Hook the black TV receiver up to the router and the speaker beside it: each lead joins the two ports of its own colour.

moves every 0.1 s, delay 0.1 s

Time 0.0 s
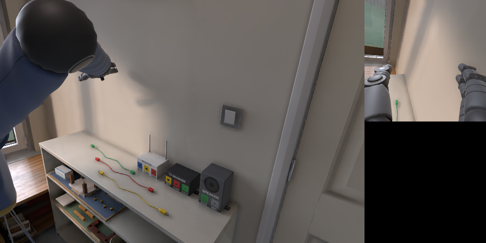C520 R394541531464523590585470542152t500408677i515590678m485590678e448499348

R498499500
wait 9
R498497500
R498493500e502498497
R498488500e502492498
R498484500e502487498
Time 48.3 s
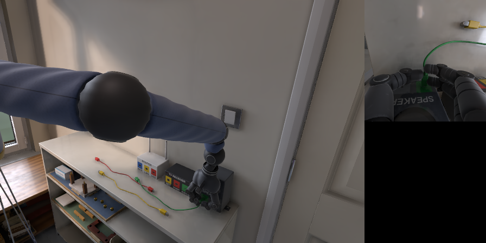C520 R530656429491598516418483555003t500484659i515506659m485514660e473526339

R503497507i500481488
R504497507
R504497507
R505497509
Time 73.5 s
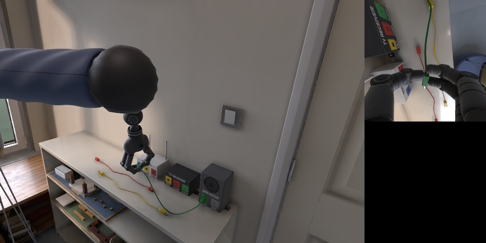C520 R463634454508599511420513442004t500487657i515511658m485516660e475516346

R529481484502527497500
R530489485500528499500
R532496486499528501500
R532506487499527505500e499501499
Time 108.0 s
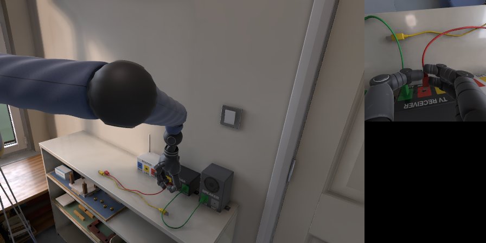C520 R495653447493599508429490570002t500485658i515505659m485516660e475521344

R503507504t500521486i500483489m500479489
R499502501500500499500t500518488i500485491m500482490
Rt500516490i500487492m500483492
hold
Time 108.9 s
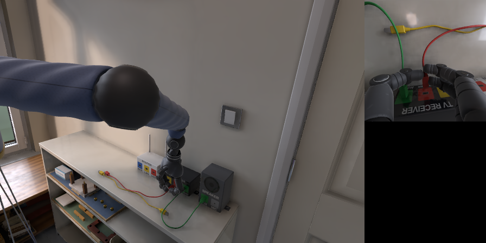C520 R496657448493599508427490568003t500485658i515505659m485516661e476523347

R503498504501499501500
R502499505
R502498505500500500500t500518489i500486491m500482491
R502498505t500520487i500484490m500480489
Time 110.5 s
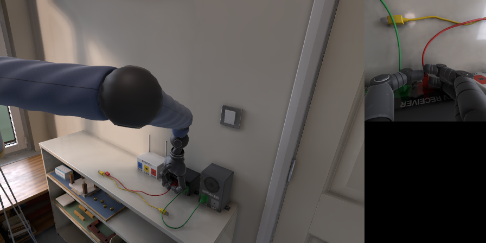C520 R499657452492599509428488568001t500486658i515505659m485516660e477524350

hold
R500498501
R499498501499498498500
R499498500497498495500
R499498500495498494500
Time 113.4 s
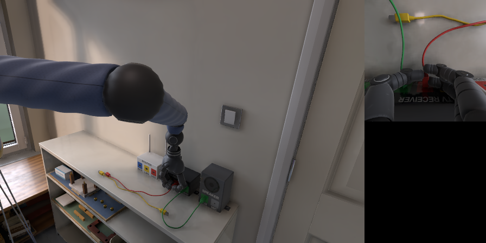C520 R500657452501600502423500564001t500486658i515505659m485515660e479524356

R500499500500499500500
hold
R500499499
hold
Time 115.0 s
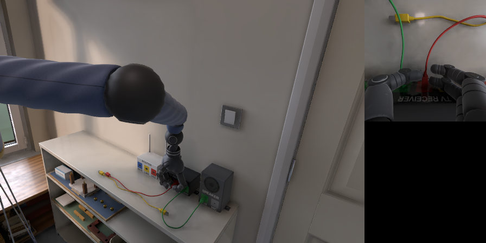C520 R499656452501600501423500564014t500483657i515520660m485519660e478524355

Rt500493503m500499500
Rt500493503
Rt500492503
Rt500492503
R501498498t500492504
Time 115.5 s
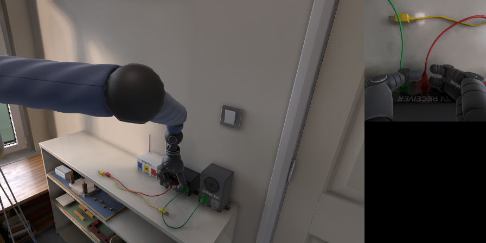C520 R499656452501600501423500564014t500482657i515518660m485518660e478524355

R499491497t500492504
R494482496500497500500
R480475500500491497500
R464474505500485494500t500499499i500505500m500505500e498489495
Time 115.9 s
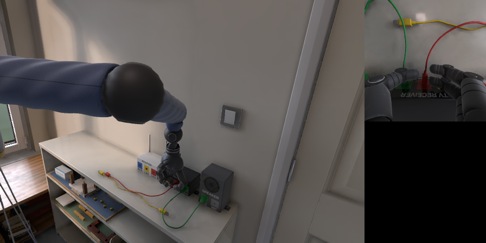C520 R498652451502600501421501561021t500474661i515518660m485518660e478523353

R453479511499479492500t500499498i500507500m500507500
R449485515499476491500
R448489516500474491500
R447491516502474491500e503498512
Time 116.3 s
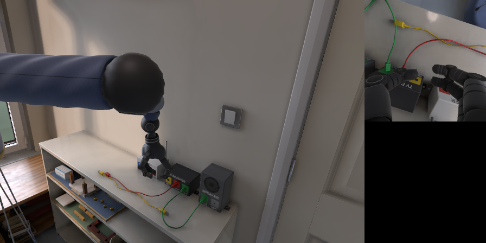C520 R479644457514599503407512533029t500473659i515525660m485524660e478519354

R447491515502474493500m500501500e503498513
R446493516502473495500e503500514
R445496517502473498500e503503515
R446497517501473501500e503503517
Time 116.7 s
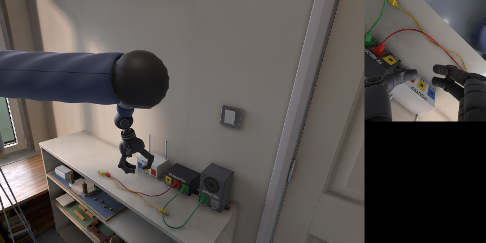C520 R454641465521597514403522490030t500473659i515525660m485526660e480517363

R447501517499473503500e503502522
R447504517497473505500e503503530
R448505517495474506500e503502539
R449506518493475506500
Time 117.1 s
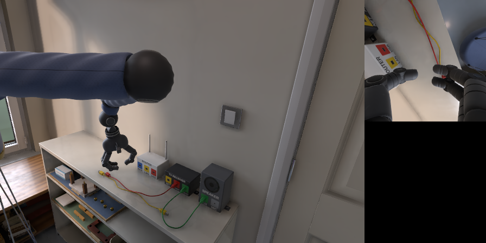C520 R434642472511598517412517456030t500473659i515525660m485526660e482517374

R450509518492476506500
R452511517491476505500
R460517514492480504500e496510554
R469523511494485503500e495513544
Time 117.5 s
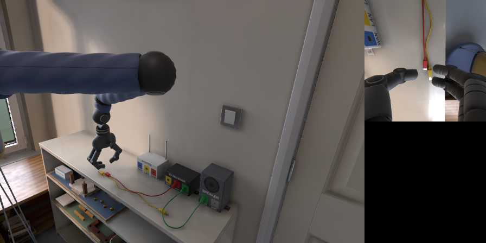C520 R413647480499600507432504427030t500473659i515525660m485526660e482519399

R483523506497492501500
R493518501
R498509499
hold
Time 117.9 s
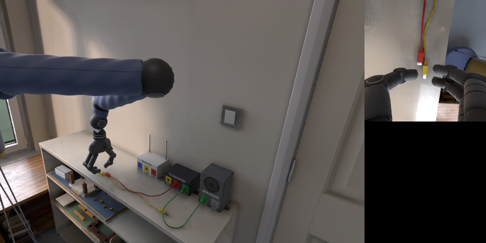C520 R407656482497600502440500420030t500473659i515525660m485526660e481524414

hold
R499499501
R499500501500499500500t500504500i500497500m500496500
R497506502t500505498i500496499m500496499
R495512503t500503500i500497500m500497500
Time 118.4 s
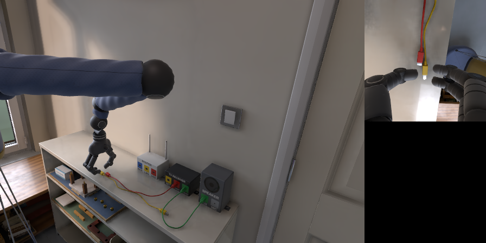C520 R407657482497600502440500420028t500474659i515525660m485525660e481525414

R496514502t500504498i500496499m500496499
R497512501t500500501i500500501m500500501
R498507500
Ri500501500
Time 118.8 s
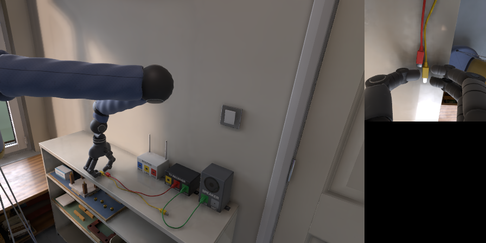C520 R406662483497600502441500420020t500478658i515521660m485521660e481530416

Rt500499500m500501500
Rt500500499i500499500m500499500
Rt500503499i500498500m500497499
Rt500503500i500497500m500496499
Rt500504501i500495500m500495500
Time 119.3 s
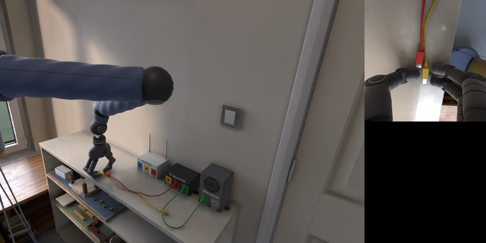C520 R406663483497600502441500420021t500478658i515521660m485521660e481530416

Rt500503500i500495500m500495500
Rt500503500i500495500m500495500
Rt500503500i500495500m500495500
Rt500500499i500499500m500499500
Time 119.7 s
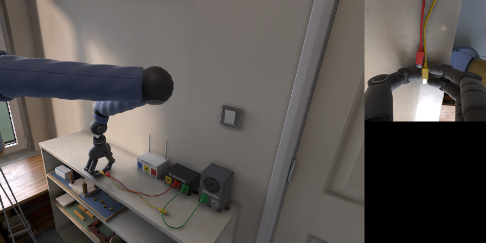C520 R406663483497600502441500420011t500481659i515516660m485516660e481530416

Rt500508495i500493496m500493496
Rt500517488i500486491m500486491
R499499500t500522485i500482488m500482488
Rt500521487i500483490m500483490
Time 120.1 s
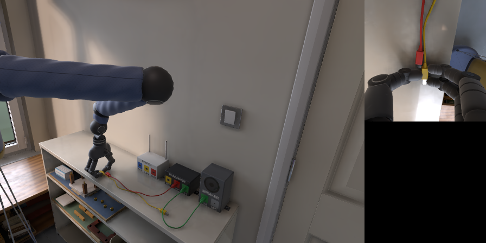C520 R406663483497600502441500420008t500483657i515514659m485514659e481530416

Rt500522486i500482490m500481489
hold
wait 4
R492497502
R484496505e497499514
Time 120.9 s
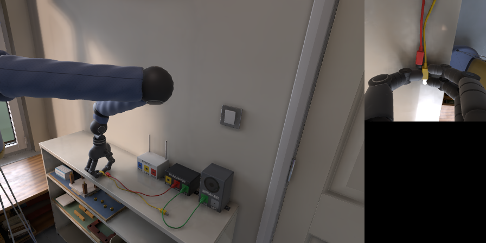C520 R406663483497600502441500420007t500484657i515514659m485514659e481530416

R478496509e495500522
R477496511e493502524
R477497512e492502525
R477498513
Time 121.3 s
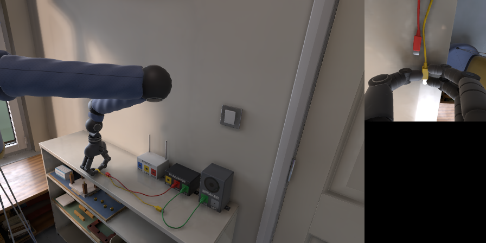C520 R398662487497600502441500420007t500484657i515514659m485514659e478530426

R477500514
R478500514
R478499514
R478500513
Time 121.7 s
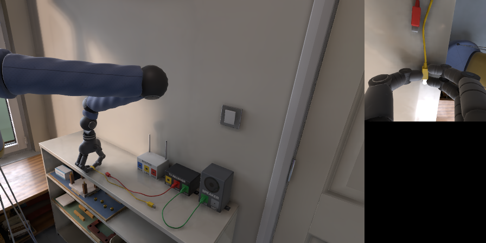C520 R389662493497600502441500420007t500484657i515514659m485514659e474532438

R481501511
R486501509e493501515
R491501505e495500509
Re500501500
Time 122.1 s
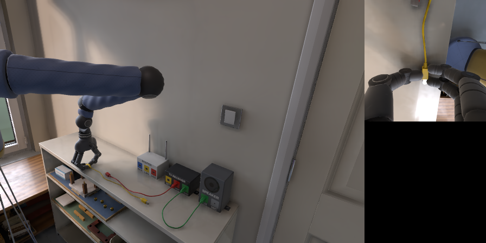C520 R382663498497600502441500420007t500484657i515514659m485514659e470533448

R499498500
hold
hold
hold
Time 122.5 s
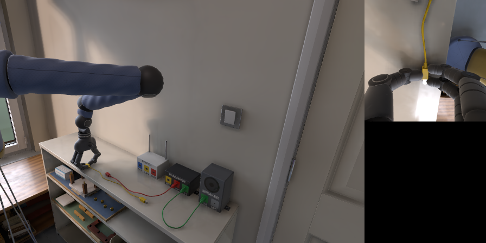C520 R381663498497600502441500420007t500484657i515514659m485514659e470533449

Rt500511494i500490495m500489495
Rt500500501i500499500m500499500
Rt500498500i500501500m500501500
Rt500497500i500503500m500503500
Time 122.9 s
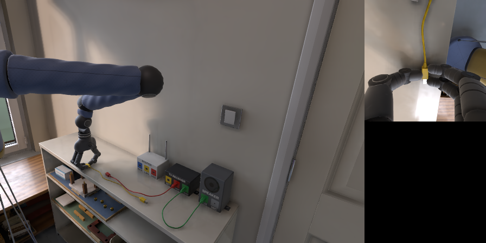C520 R381663498497600502441500420010t500482659i515515660m485515660e470533449

Rt500497499i500504499m500504499
Rt500493500i500508500m500509500
Rt500493500i500509500m500509500
hold
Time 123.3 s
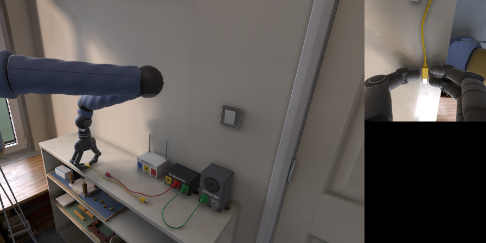C520 R381663498497600502441500420021t500477658i515521660m485521660e470533449

hold
hold
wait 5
R499498500
R501493499
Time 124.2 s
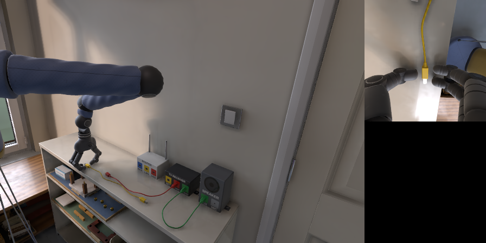C520 R381663498497600502441500420030t500473658i515526660m485526660e470533449

R504484498
R514479494500499499500
R530480486
R544486478501500499500
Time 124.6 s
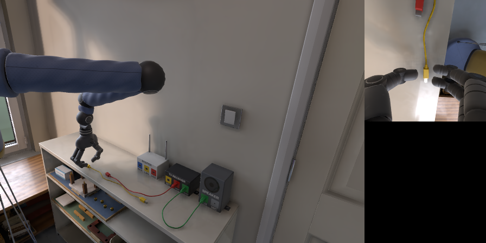C520 R386656496497600503441501419030t500473658i515526660m485526660e472529445

R552492473502500498500e523489433
R552499472501499498500e519493434
R547504474e514499437
R537507478
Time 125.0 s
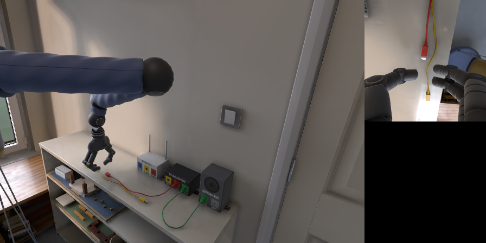C520 R408654485499600504442503419030t500473658i515526660m485526660e480524419

R525507484500500499500
R514503491
R504502495
hold
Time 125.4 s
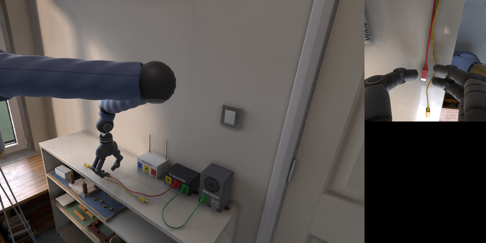C520 R418657478500600504442503419030t500473658i515526660m485526660e482525402

hold
hold
R500505500t500503500i500499500m500499500e501502498
R500512500500501500500t500508498i500495498m500495498e501507498
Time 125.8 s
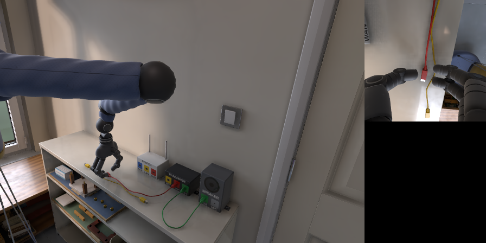C520 R418658478500600504442503419030t500473658i515526660m485526660e482525402

R500514501t500502500i500499500m500499500e501510498
R499513500t500506497i500495498m500495498e501511497
R499505500t500498501i500499501m500499501e502505496
R499501500501500500500t500502499i500497500m500497499e501502494
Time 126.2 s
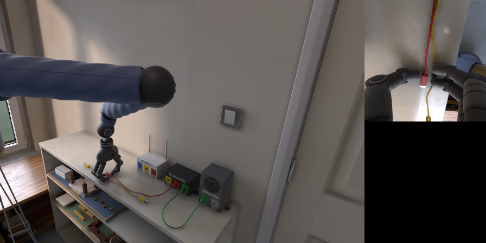C520 R418663478500600504441503419020t500480656i515522658m485522658e482528403

Rt500499502i500502502m500499501
Rt500503500i500499501m500498500
Rt500508497i500494499m500493498
Rt500500501i500501502m500500501
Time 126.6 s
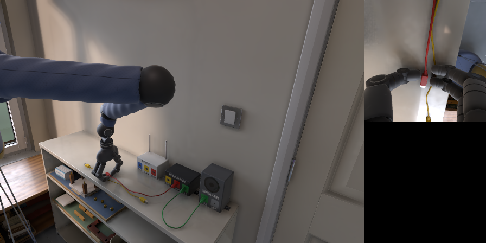C520 R418663478499600504441503419017t500480657i515521658m485520659e482528402

Rt500504499i500496500m500496500
Rt500511494i500490497m500491496
Rt500520488i500483493m500483492
Rt500519489i500484493m500483492
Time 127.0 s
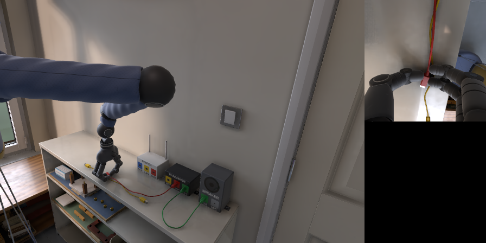C520 R418663478499600505441503419007t500486655i515515657m485517658e482528402

Ri500487494m500482492
Rt500519487i500488494m500480491
Rt500520487i500487494
Rm500479490
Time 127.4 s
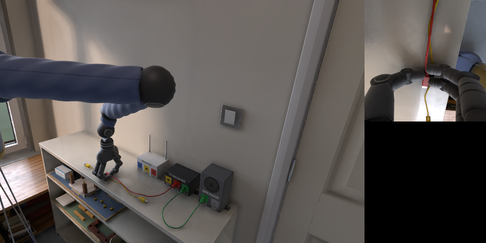C520 R418663478499600505441503419004t500487656i515511656m485517659e482528402

Rt500521486i500487493
hold
hold
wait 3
R500492500
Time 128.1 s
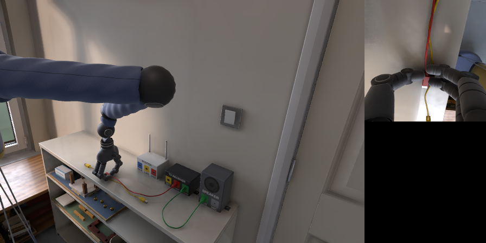C520 R418663478499600505441503419003t500488657i515511657m485517659e482528402

R502480499
R505465499t500520486i500487493
R508454498500502499500t500517488i500490494m500481491e501471481
R514454496501509499500t500516489i500490495m500482492e501471472
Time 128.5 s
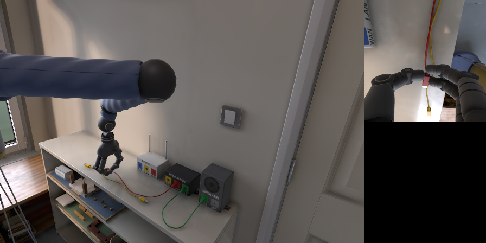C520 R420653478499600505441504419003t500488658i515510657m485517660e483524399

R520460493503517499500t500518487i500489494m500480490e500479461
R523472491504523499500t500521486i500487493m500478489e499487460
R524482491505525498500t500522484i500486492m500477488
R524487493504526497500i500486492
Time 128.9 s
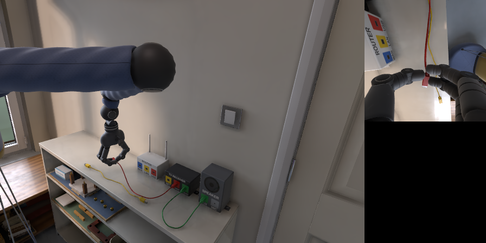C520 R430638475503599510422509438003t500488658i515510658m485517660e482514385

R523490493503527497500
R523493494502527498500m500476487
R524497493501527498500
R525502494500526500500e499501489
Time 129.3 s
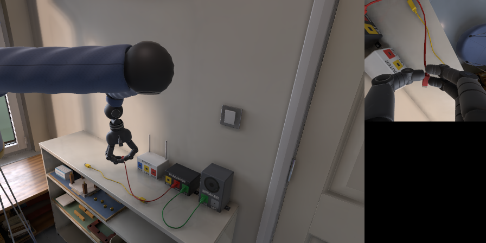C520 R441635471510599512404513474003t500488658i515509657m485517661e481513375

R526507495499526501500e500502491
R527512495499527502500e500506492
R527516495498527504500
R527518496499526505500
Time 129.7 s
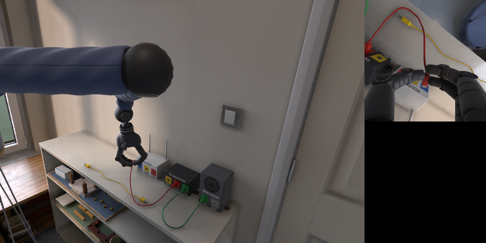C520 R453639468511599506401510514002t500488658i515509657m485517661e481514372

R526520497500525505500
R524524500500522505500
R521527503500517504500
R514523505501510502500e500511504
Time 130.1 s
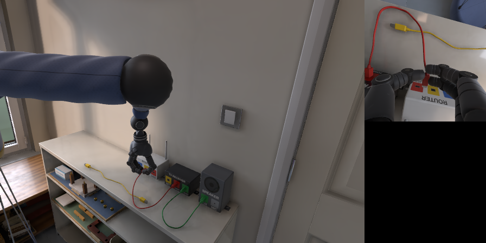C520 R464650468504600502412502547002t500488658i515509657m485517661e481520369

R507516505501504500500
R502507503t500522484m500477488
Rt500519487i500490495m500480490
Rt500517489i500492496m500482491
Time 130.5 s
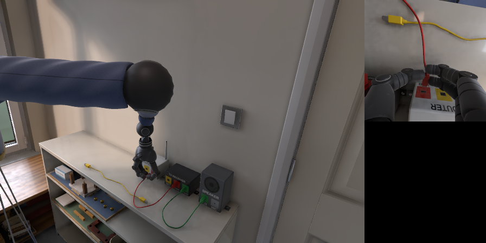C520 R467656469503600503415501552002t500488659i515509657m485517661e482523371

hold
hold
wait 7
R500498500500499500500
R501497501500498501500
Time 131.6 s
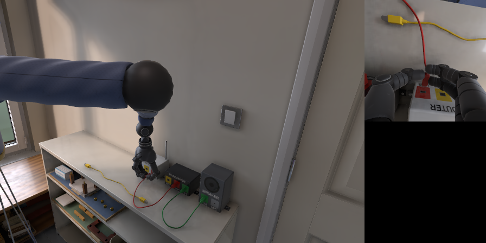C520 R467656469503600503415501552002t500488659i515509658m485517661e482523371

R501497502500497501500
R501497502500497501500
R502498503
R502498504
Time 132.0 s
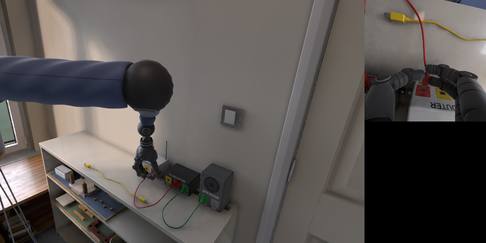C520 R468656470502600503413500549002t500488659i515509658m485517661e482523371

R501498504
R502498504
R502498504
R502498505
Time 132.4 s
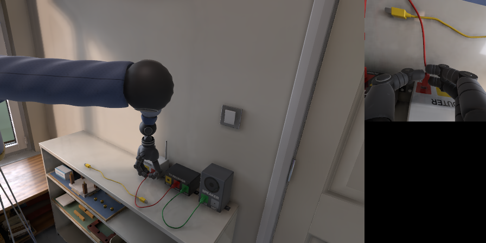C520 R470655471501600503413500548002t500488659i515509658m485517661e482523372

R502498505
R503498506t500519486i500489494m500479489
R504498507t500521485i500487493m500477488
R504498508t500523482i500486491m500476486
